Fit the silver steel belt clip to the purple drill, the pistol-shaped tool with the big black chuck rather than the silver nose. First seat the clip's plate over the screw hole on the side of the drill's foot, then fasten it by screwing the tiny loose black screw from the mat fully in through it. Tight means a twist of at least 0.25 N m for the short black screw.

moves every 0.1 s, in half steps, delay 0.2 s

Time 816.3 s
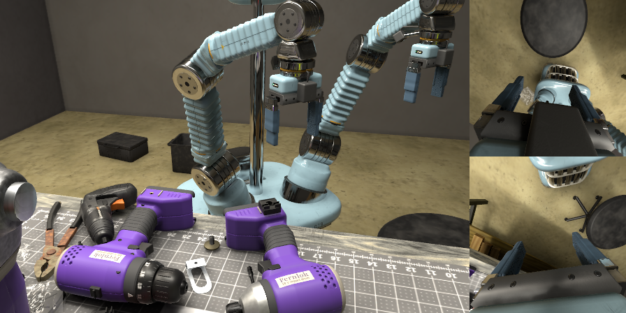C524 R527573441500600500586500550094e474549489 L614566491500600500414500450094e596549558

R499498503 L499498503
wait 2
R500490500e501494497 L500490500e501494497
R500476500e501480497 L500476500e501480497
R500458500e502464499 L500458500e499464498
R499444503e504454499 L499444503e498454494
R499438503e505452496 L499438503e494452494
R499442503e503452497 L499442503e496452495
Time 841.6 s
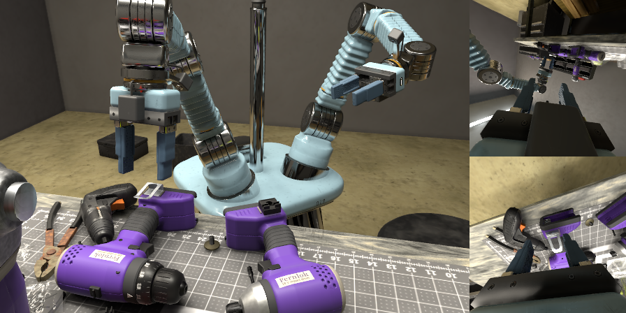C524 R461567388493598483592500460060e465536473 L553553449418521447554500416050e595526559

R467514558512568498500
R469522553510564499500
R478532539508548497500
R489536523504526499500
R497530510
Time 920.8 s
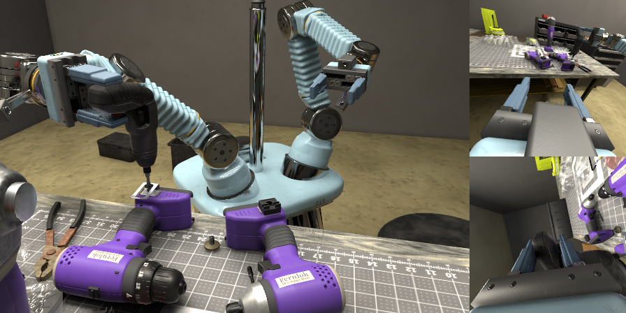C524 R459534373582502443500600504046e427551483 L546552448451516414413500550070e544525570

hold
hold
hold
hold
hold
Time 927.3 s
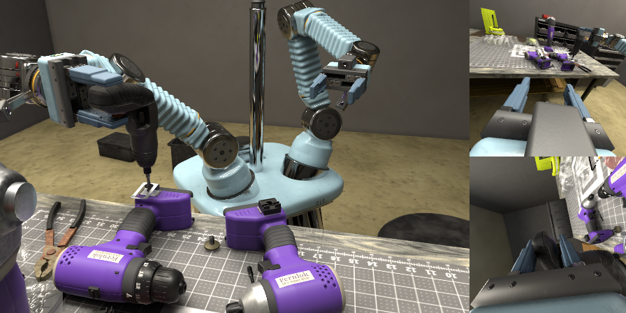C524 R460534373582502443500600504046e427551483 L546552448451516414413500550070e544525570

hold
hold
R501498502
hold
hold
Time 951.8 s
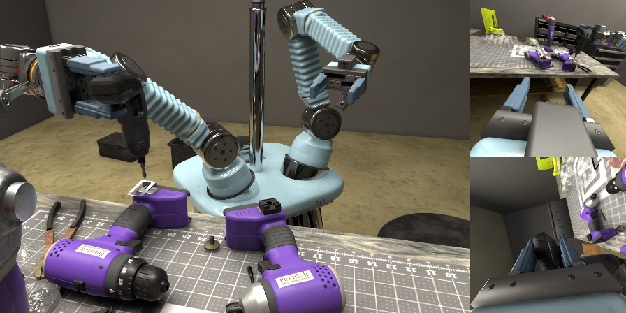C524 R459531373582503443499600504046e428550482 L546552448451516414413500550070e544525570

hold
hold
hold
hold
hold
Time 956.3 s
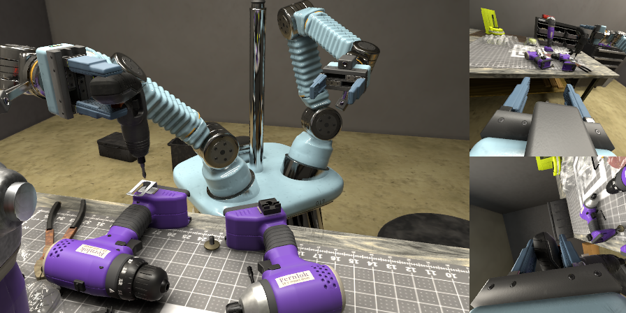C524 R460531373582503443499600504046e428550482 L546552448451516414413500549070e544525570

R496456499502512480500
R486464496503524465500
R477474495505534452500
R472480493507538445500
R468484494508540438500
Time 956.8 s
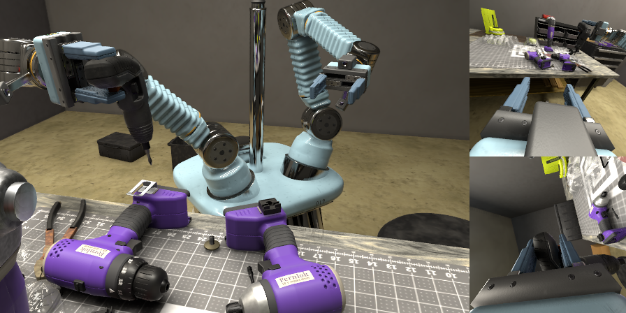C524 R458525372577494437511599504046e428548485 L546552448451516414413500550070e544525570

R466488495511540439500
R473494501509530451500
R480496503507522464500e440564510
R484496503506514473500e454554501
R489496504506512475500e488510508
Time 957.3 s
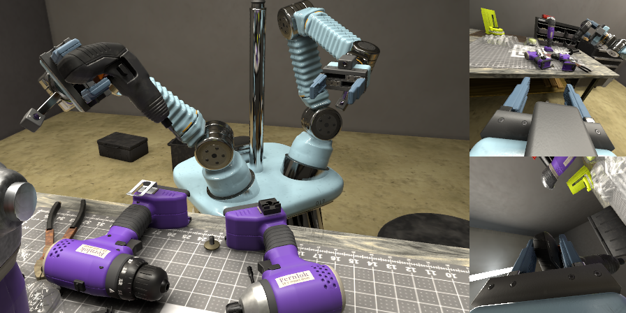C524 R451522370543469415558582500046e417553499 L546552448451516414413500550070e544525570

R489496506507514470500e541444526 L501496504
R479500505510524456500e593394538
R465506503515532444500e622386535
R457514504519536437500e614408525
R458522506518536435500e587438515
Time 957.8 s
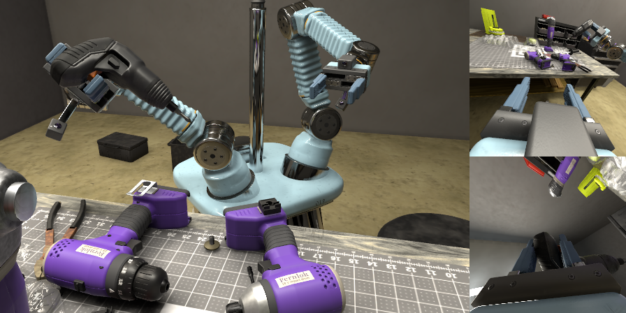C524 R448523371525467409575567496046e422546504 L546552448451516414413500550070e544525570

R461526511520536434500e563460510
R467530514520534436500
R470532517522532435500
R475536519524530433500
R479538524524530435500
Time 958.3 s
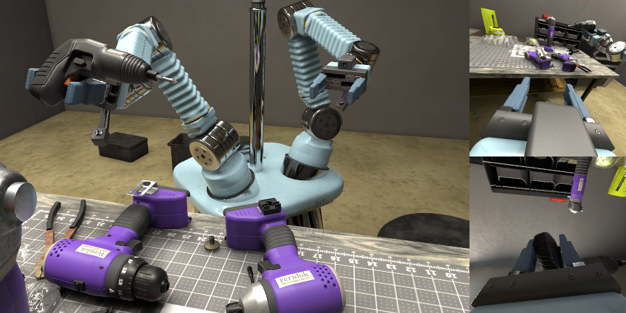C524 R438529372482481403595523478046e442531508 L546552448451516414413500549070e544525570

R484540527527528436500
R488544527529528435500
R495548529531526435500
R501550534531526437500
R506548536533526436500
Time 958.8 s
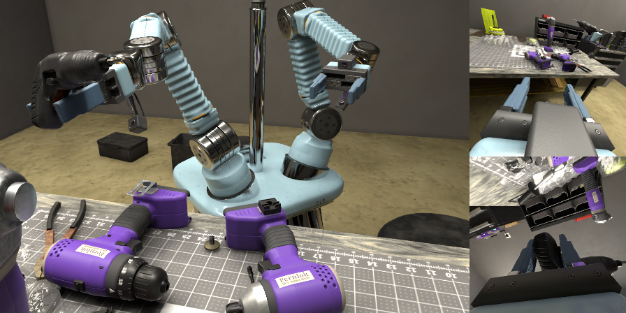C524 R433540377458519411587481455046e448528509 L546552448451516414413500549070e544525570

R511548539536524437500
R516546541536522439500
R522544545539520442500
R527540548544518443500
R531534548546516442500
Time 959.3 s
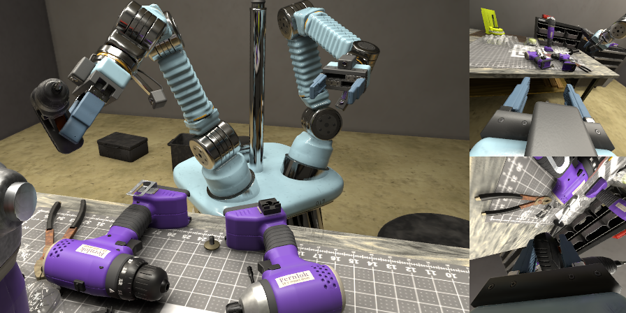C524 R434554386465568436555459427046e452528502 L546552448451516414413500549070e544525570

R531528547543514447500
R523516537532510464500
R512506523518506479500
R507500514511504490500e495508485
R506500513509502490500e485510486
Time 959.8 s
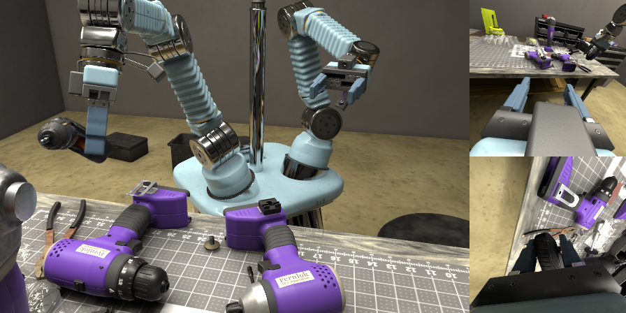C524 R441562395491593465532469410046e457529492 L546552448451516414413500549070e544525570

R505500515511502490500e481512487
R508498516511502488500e481512487
R507498514511502490500e483514487
R508498512509502490500e485512488
R506500513509502490500e487510487
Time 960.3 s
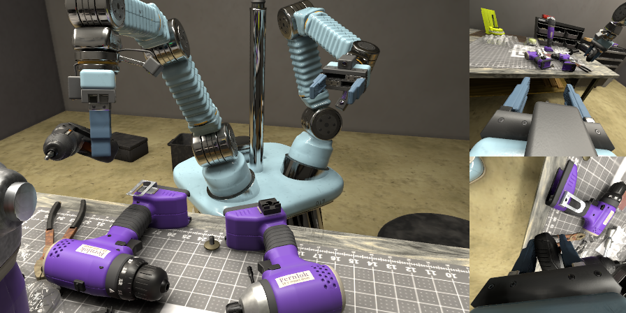C524 R442563399500597475528476407046e455531489 L546552448451516414413500549070e544525570

R510500518513502487500e484514484
R522506533530500475500e470532462
R528516545543500464500e454548446
R527544543546500461500e446554453
R523566530536500469500e444546473
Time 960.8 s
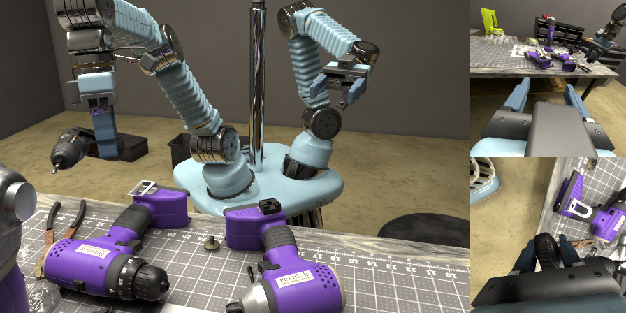C524 R445565403511599487524485404046e451535484 L546552448451516414413500550070e544525570

R517572511521500482500e459532491
R511560496e476518498
R507542485
R506526481
R507518483
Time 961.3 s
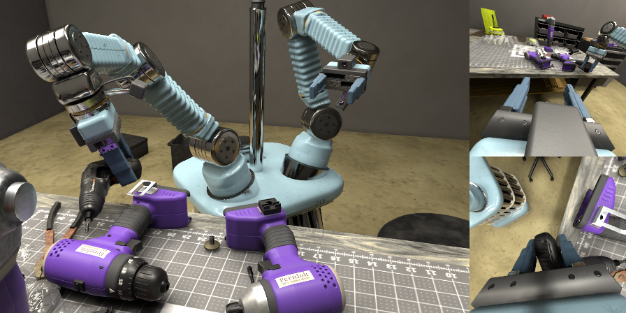C524 R450579408531594513523506403046e440544477 L546552448451516414413500550070e544525570

R504512488
R502504495
hold
hold
hold
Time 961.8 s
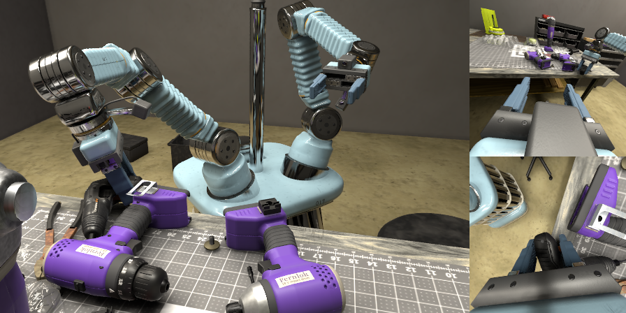C524 R451585404531594513523505403046e439546475 L546552448451516414413500549070e544525570

R501494502498500501500
hold
hold
hold
hold
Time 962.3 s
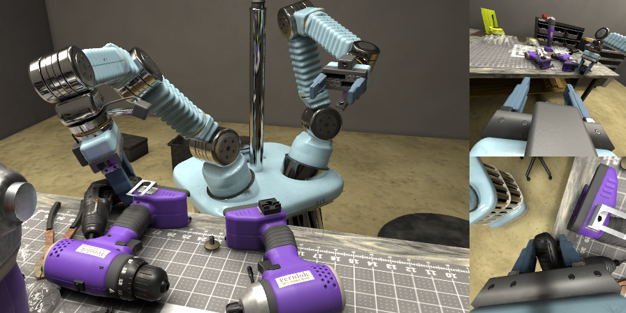C524 R451585404531594512523505403046e439546475 L546552448451516414413500549070e544525570

hold
hold
hold
hold
hold
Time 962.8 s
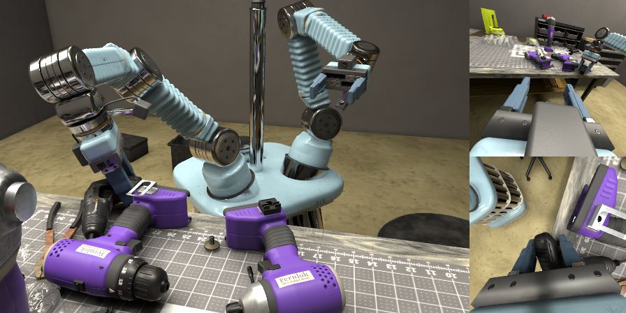C524 R451585404531594512523505403046e439546475 L546552448451516414413500549070e544525570

hold
hold
hold
hold
hold
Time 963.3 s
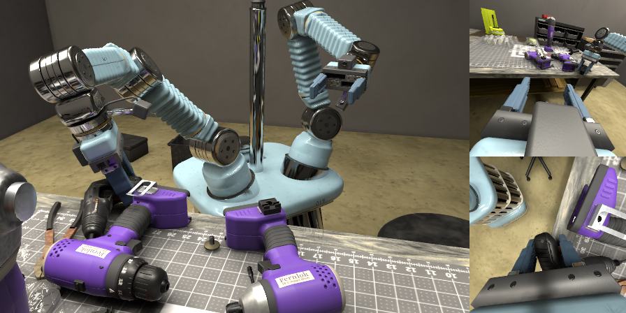C524 R451585404531594512523505403046e439546475 L546552448451516414413500549070e544525570

hold
hold
hold
hold
hold
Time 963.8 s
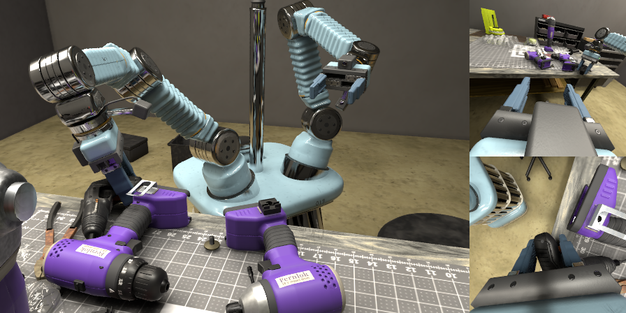C524 R451585404531594512523505403046e439546475 L546552448451516414413500550070e544525570

hold
hold
hold
hold
hold
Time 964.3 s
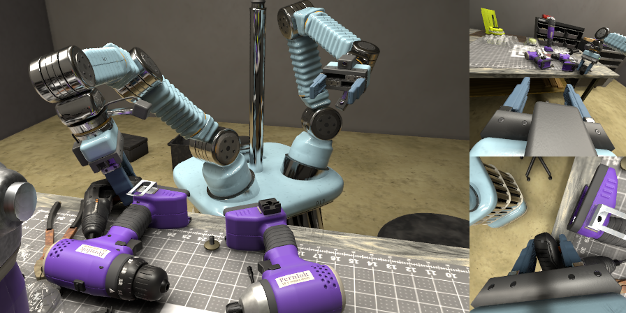C524 R451585404531594512523505403046e439546475 L546552448451516414413500549070e544525570

hold
hold
hold
hold
hold
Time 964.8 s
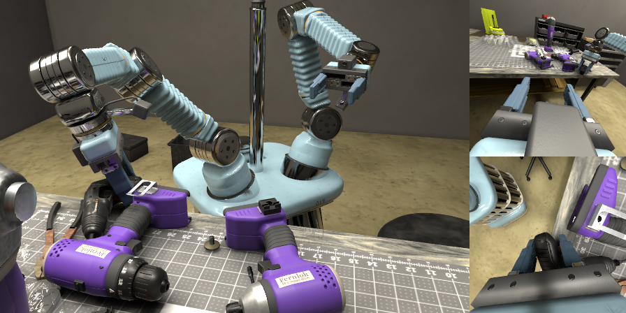C524 R451585404531594512523505403046e439546475 L546552448451516414413500549070e544525570

hold
hold
hold
hold
hold
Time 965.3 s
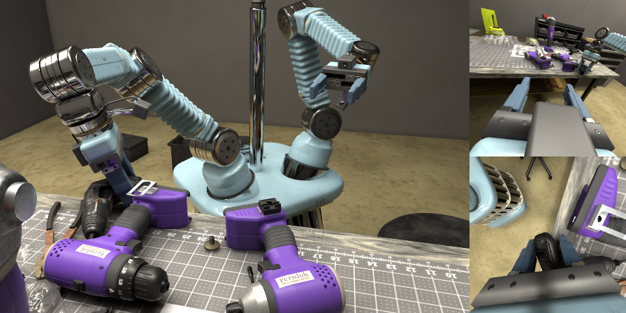C524 R451585404531594512523505403046e439546475 L546552448451516414413500549070e544525570

hold
hold
hold
hold
hold
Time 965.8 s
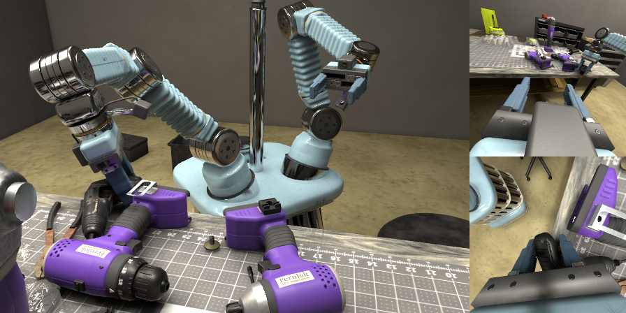C524 R451585404531594512523505403046e439546475 L546552448451516414413500549070e544525570

hold
hold
hold
hold
hold
